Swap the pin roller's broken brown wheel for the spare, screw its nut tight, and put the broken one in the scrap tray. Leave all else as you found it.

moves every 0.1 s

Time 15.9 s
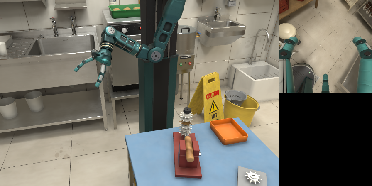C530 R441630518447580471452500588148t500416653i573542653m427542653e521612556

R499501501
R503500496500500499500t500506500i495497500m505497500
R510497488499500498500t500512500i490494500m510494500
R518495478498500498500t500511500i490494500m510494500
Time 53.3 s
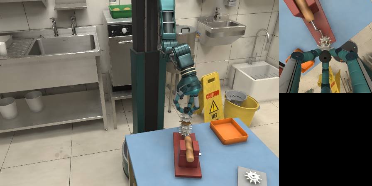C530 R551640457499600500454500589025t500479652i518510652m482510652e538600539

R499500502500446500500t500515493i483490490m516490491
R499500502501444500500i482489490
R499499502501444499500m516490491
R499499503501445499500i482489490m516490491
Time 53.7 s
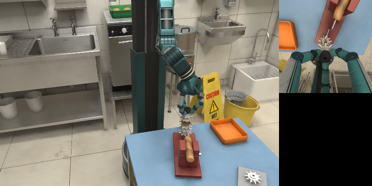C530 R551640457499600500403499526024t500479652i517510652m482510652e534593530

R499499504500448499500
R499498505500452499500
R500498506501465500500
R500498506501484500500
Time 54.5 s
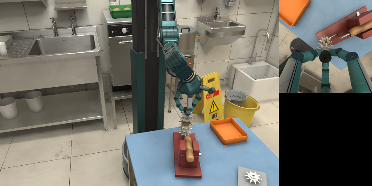C530 R551640456500600501410500456025t500479652i518510652m482510652e534579518

R500498506499505500500t500499500i501500500m499500500
R500499506499509500500t500499500
R499500504500526500500t500498499i501501499m499501499
R499500503500544500500t500498499i501501499m498501499
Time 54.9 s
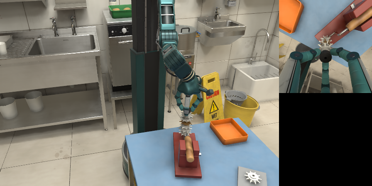C530 R551640457500600501401500484030t500476652i520512652m480511652e534584522

R499500502499553500500t500497500i502501500m497502500
R499500502499555500500i502501500m498501500
R499500502499555500500i502501500
R500500502499555500500
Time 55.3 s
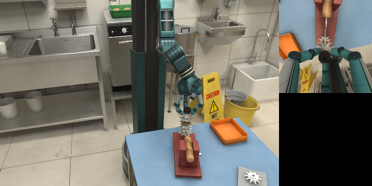C530 R550640457499600500415499553034t500474652i522513652m478513652e535596534

R501500502500555500500m499501501
R500500502499552500500
R500500501499534500500
R500500502499513500500t500499500
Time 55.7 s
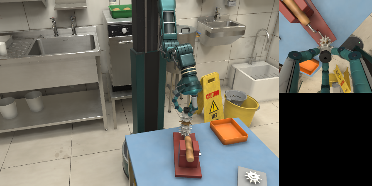C530 R551640456500600500472500596036t500474652i523513652m477513653e539601540

hold
hold
Rt500502500i498499500m502499500
Rt500505500i496498500m504497500
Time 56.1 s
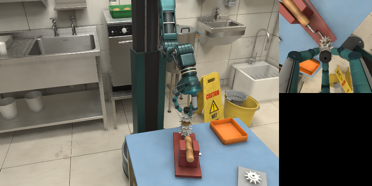C530 R551640456500600499472501596036t500474652i523513652m477513653e539601540

R499500502501499500500
Rt500505500i496498500m505497500
R498500502500499500500t500499500i496498500m505497500
Rt500501500i499500500m501499500
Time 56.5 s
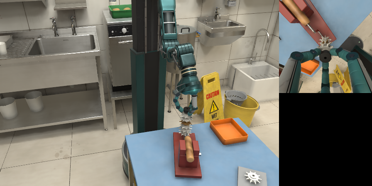C530 R551640457500600500471500596028t500476653i519511653m481511654e539601540

R499501502500498500500t500507497i493496496m508495495
R499501501500492500500t500514494i486492492m515491491
R498500502500473500500t500517492i481489489m520488488
R498500502500455500500t500513494i485491492m516490491
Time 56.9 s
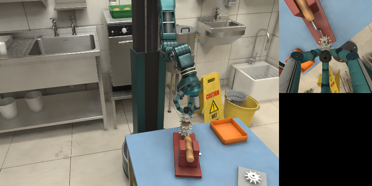C530 R551640457499600500453499588025t500479652i518510652m482510652e538600539

R498500502500446499500t500511495i487492493m514492493
R498499502501444499500t500512495i485491492m515491492
R498499502501444499500t500514494i483490491m517490491
R499499503500444499500t500515493i482489490m518489490
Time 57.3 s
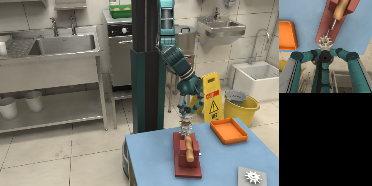C530 R551640457499600500401499516025t500479652i518510652m482510652e534592530

R499499503500447499500
R499498504501451499500t500515494i482489490
R500498505501465499500
R500498506501484500500
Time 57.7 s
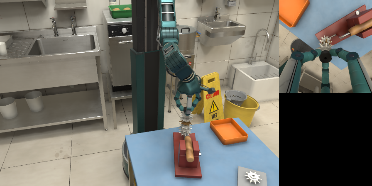C530 R551640457500600501410500457024t500479652i518510652m482510652e534580519

Rt500512495i485491492m516491492
R500498506500500500500t500511495i487492493m514492493
Rt500510496i488492494m513492494
Ri488493494m512492494
R499498506500501500500t500505498i494496497m506496497
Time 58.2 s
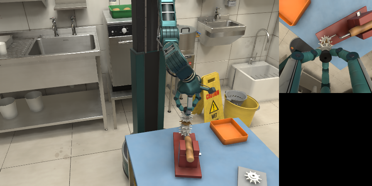C530 R551640457500600501410500456025t500479652i518511652m482510652e534579518

R499498505500502500500t500500499i499500500m501500500
R499498505500504500500t500499500i501500500m499500500
R500499505500506500500t500499500i501501500m499501500
R499500504499519500500t500498500i502501500m498501500
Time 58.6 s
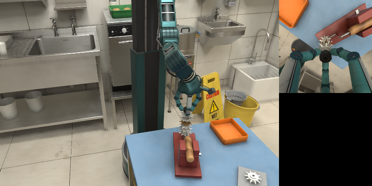C530 R551640457499600501407500464029t500477652i520512652m480511653e534580519

R499500503499539500500t500497500i502501500m497501500
R499500503499552500500
R499500503499555500500
R500500503500555500500i501501500m499501500
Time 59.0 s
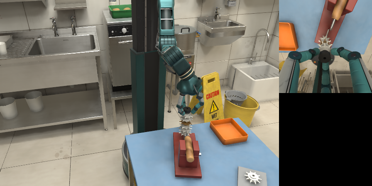C530 R550640456499600500404499528034t500474652i522512652m478513653e534593530

R500500502500555500500
R500500502499555500500
R500500502499555500500t500499500
R500500502499541500500
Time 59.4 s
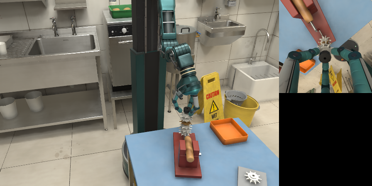C530 R550640457500600501457499590035t500474652i522513652m477513653e538600539

R500500502499518500500i501500500
R500500502499504500500m499500500
hold
Rm501499500
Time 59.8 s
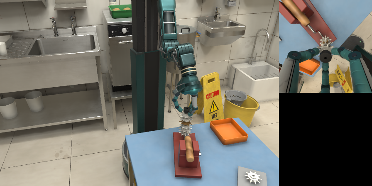C530 R551640456500600499472501596037t500473652i523513652m477513653e539601540

Rt500505500i496498500m505497500
hold
R499501502501500500500t500505500i496498500m505497500
R498501502501499500500t500501500i496498500m505497500
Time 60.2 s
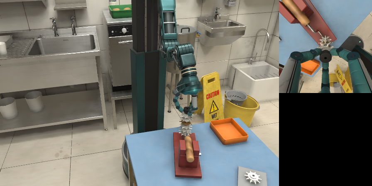C530 R551640456500600500472500596028t500477653i520511653m481511653e539601540

R498500502i499499500m502499499
R498500502500499500500t500507497i492496496m509495495
R498501502500498500500t500514494i486492492m516491491
R499500502500496500500t500517492i482489489m520488488
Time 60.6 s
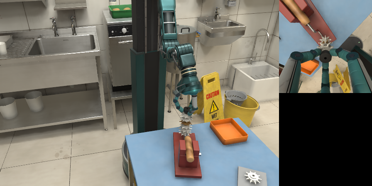C530 R551640457500600501469499595025t500478652i518510652m482510652e539601540

R498500502500482500500i483490491
R498500502500461500500t500515493m519489489
R498500502500448500500
R498500502500444499500
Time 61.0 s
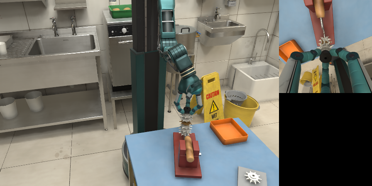C530 R551640457499600500421499561025t500479652i518510652m483510652e536598536

R498499502500444499500
R498499503500444499500
R498499503501446499500
R499499504501450499500
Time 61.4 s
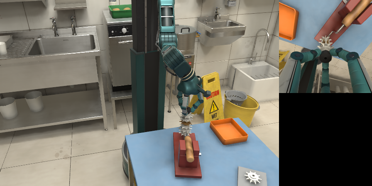C530 R551640457499600500401499485025t500479652i518510652m483510652e534587525

R499498505501458499500
R499498506501476499500
hold
R499498506500499500500
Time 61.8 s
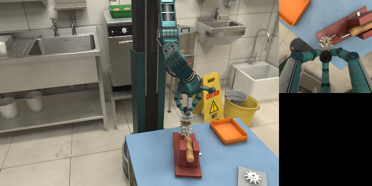C530 R551640457500600501410500456025t500479652i518510652m483510652e534579518

hold
hold
R499498505500501500500t500510496i488493494m512493494
R499498505500503500500t500502499i497498499m503498499
R499498505500505500500t500499500i501500500m499500500
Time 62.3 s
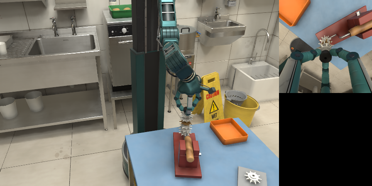C530 R551640457500600501410500457025t500478652i518511652m483510652e534579518

R499499505500509500500t500499500i501501500m499501500
R499500504499527500500t500499500i501501500
R499500503499546500500t500498500i502501500m498501500
R499500503500554500500t500498499
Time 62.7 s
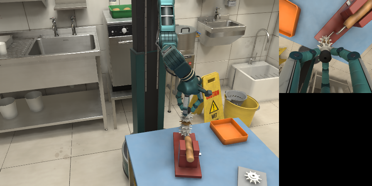C530 R550640457499600500400499496030t500476652i521512652m481511653e534588525

R500499502500555500500
R500500502499555500500m497502500
R500501502499555500500
R500501502499555500500t500500501i501500500
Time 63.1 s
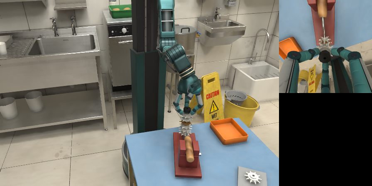C530 R550640457499600501430499571034t500474651i522513652m478513653e536598536

R500500502499551500500
R500500502499532500500t500499501
R500500502499512500500
hold
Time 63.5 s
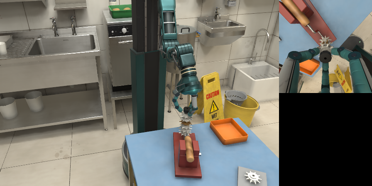C530 R551640456500600500472500596036t500473652i522513652m477513653e539601540

Ri501500500
Rt500503500i498499500m503498500
Rt500505500i496498500m505497500
R499500503501499500500t500505500
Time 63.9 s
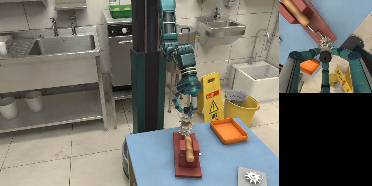C530 R551640456500600500472500596033t500475653i522513652m478512653e539601540

Rt500505500i496498500m505497500
R499500502t500501500i496497500m505497500
R499500502500499500500t500504498i496498498m505497498
Rt500510495i489494494m512493493
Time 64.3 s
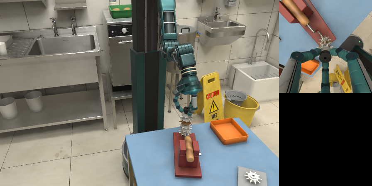C530 R551640457500600500471499596027t500477653i519511653m482511654e539601540

R499501502500497500500t500516493i483490490m518489489
R499500502500492500500t500517492i482489489m519489488
R499499502500474500500t500516493i482490490
R499500502500455500500
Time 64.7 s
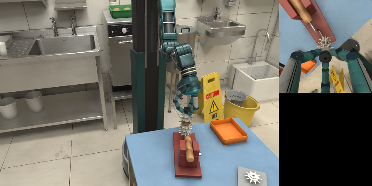C530 R551640457499600501461499592025t500479652i518510652m483510652e538600539

R499500503500446499500m519489489
R498499503500444499500
R499499503501444500500
R499499504501445500500
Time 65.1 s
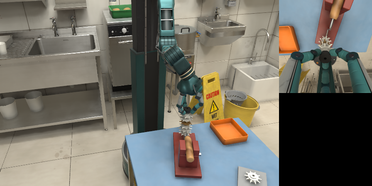C530 R551640456499600500403499525024t500479652i518510652m483510652e534593530

R499499504501448499500
R499498505501451499500
R499498507501465499500
R499498507500485499500
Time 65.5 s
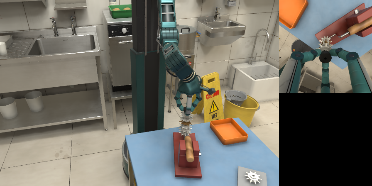C530 R551640456500600500408500462024t500479652i518510652m483510652e534579519

R499497507500497500500
hold
R499498507t500514494i483490491m518489490
Rt500507497i492495496m509495496
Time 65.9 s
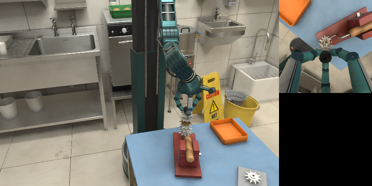C530 R551640456500600501411500455024t500479652i518510652m483510652e534579518

R499498506500502500500t500499500i500500501m500500501
R499498506500505500500i501500500m499500500
R499498506500507500500t500499500i501501500m499501500
R499500505499519501500t500498500i501501499m499501499
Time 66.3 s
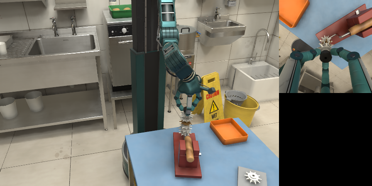C530 R551640457500600501408501460029t500477652i521512653m481511653e534580519

R499500503499538501500t500497500i502501499m497502499
R499500502499551500500
R499499502499555500500m497502500
R499500503499555500500
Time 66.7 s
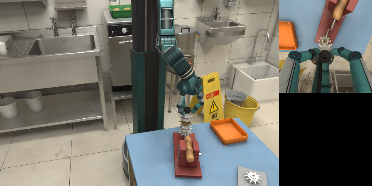C530 R550640457499600501407499537035t500474653i522513652m478513652e534592530

R500500502499555500500
R501500502499555500500i501500501
R500501502499555500500t500499500
R500501502499543500500
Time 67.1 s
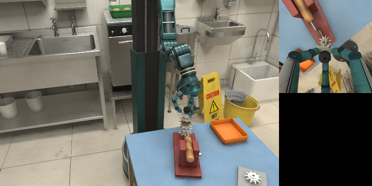C530 R551640457500600500463499593036t500473652i523513653m477513652e538600539

R500500501499520500500
R499499501500505500500
R499500502
hold
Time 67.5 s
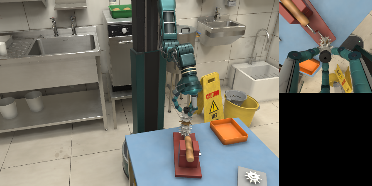C530 R551640457500600500472500596037t500473653i523513653m477513652e539601540

Rt500505500i495497500m504498500
hold
R499500502500499500500t500505500i495497500m504498500
Rt500505500m504498500
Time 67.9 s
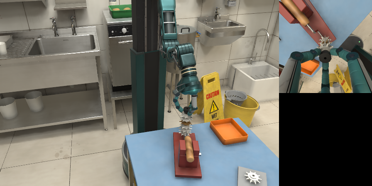C530 R551640457500600500471499596028t500477653i519511653m481511652e539601540

Rt500500499i499500499m504498500
R499500502500499500500t500504498i494497497m504498498
R499500502500498500500t500510495i487492493m511494494
R499500502500497500500t500512495i484491493m513493493
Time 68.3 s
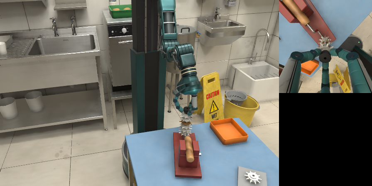C530 R551640457499600501470499595026t500478652i519511652m482510652e539601540

R499500502500484500500
R499500502500463500500i486492494
R499500502500449499500i486492493
R499500502500444499500t500512495i485491492m513493493
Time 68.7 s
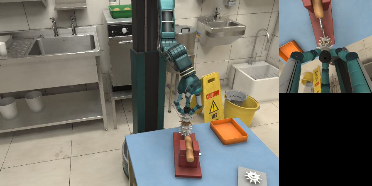C530 R551640457499600500422499563025t500478652i518510652m482510652e536598536

R499500502500444499500t500514494i483490491m514491492
R499499503501444499500t500515494i482489490m516490491
R499499504501446499500t500516493i481489489
R500499505501450499500m517490491
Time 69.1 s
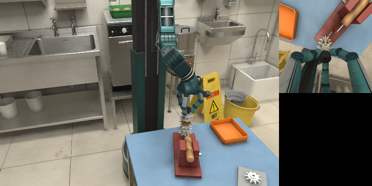C530 R551640456500600500401500486024t500479652i518510652m483510652e533587525

R500498506501457499500i481488489
R500498507500475499500
R500498507500492500500t500513494i484490491m514491492
Rt500515493i482489490m516490491
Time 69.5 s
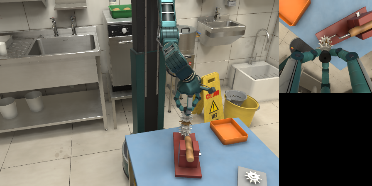C530 R551640456500600501411500455025t500479652i518510652m483510652e534579518

Ri481488489m517490490
Rt500511495i486491493m512493494
R500498507500502500500t500503499i496497499m504498499
R500498507500503500500t500499500i501500500m499500500
R500499506500505500500t500499500m499501500
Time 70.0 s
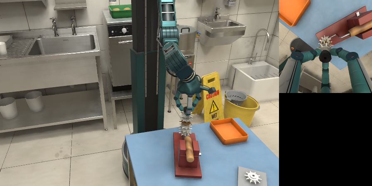C530 R551640456500600501410500456026t500478652i519511653m482510652e534579518

R499499505500512500500t500498499i501501499m499501499
R499500504499530501500t500498500i501501500m498501500
R499500503499547501500t500497500i502501500m498501500
R499500502499555500500i502501500m498501500
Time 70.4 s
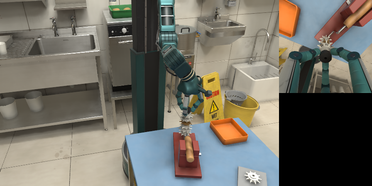C530 R551640457499600501401499487031t500476652i521512653m480512652e534588525

R499499501499556500500i502501500m498501500
R500500502499556500500
R501500502499555500500
R500500502499555500500m499501500
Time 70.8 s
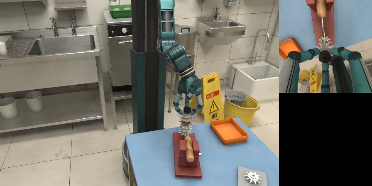C530 R550640457499600501431499573035t500474652i523513653m478513652e536598536

R500500502499550500500
R500500502499530500500
hold
hold
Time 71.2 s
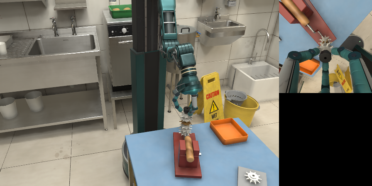C530 R551639457500600500472500596036t500474652i523513653m477513652e539601540

Ri499499499
Rt500504500i495497499m503498500
Ri496497500
Rt500504500m503498500
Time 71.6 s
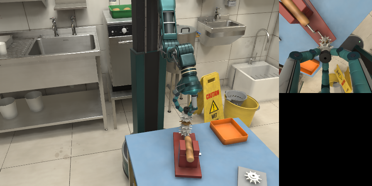C530 R551640457500600500472500596031t500476652i520512652m478513652e539601540

R499500502500499500500t500504500i496498500m504498500
Rt500499500i501500500
R499500502500499500500t500501499i498499499m501500499
R499500502500497500500t500507497i491495496m507496496
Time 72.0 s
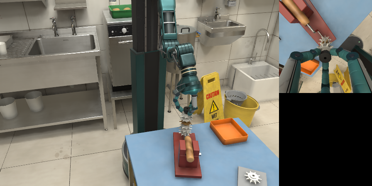C530 R551639457500600500471500596028t500477652i519511653m481511652e539601540

R499500501500492500500t500512495i485491493m513493494
R499500502500474500500i486492493
R499500502500455499500
R499500502501446499500t500512495i486491493m512493494
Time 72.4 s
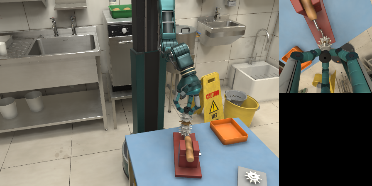C530 R551640457499600500437499578025t500478652i518510652m482510651e537599537

R499500502500444499500t500514494i484490491m514492492
R499500502500444499500t500515493i482489490m516491491
R499499503500445499500i482489490
R499499504500448499500
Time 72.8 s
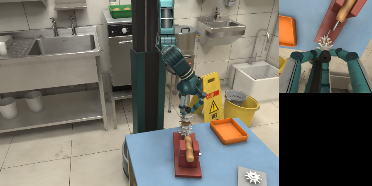C530 R551640456499600500400499505024t500479652i517510652m482510651e534589527

R500499505501452500500i482489490
R500498506501465500500
R500498507501484499500
hold
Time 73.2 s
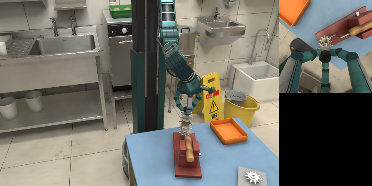C530 R551640456500600501410501456024t500479652i517510652m482510651e534579518

hold
R500498507500502500500t500511496i487492494m511493495
R500498506500503501500t500503499i496497499m503498499
R500498506499505501500t500499500i501500500m499500500
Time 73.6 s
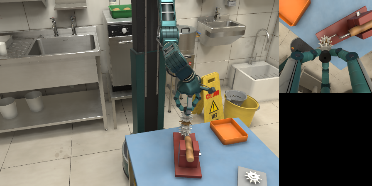C530 R551640456500600501410501456025t500478652i518510652m482510651e534578518

R500499506499510500500t500499500
R499500504500528500500t500498499i501501499m499501499
R499500503500546500500t500498499i501501499m498501499
R499500502499554500500t500498500m498501500
